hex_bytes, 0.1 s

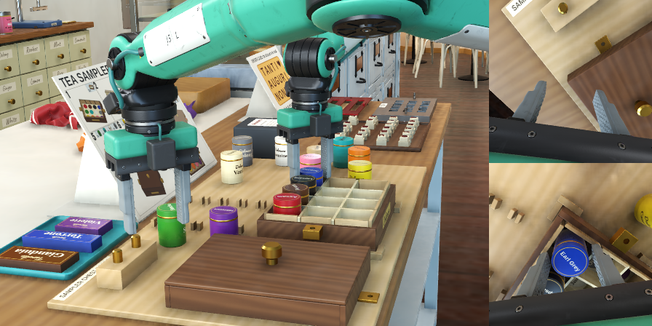R 108 372 1303, 0 100 0, 89 0 45, 55. L -126 321 932, 0 100 1, 89 -1 46, 63. Base. Camera 451, -1 26 97, 100 3 0

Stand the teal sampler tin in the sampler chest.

83082D7777FD80080E7F68008008008008008006DD800800800
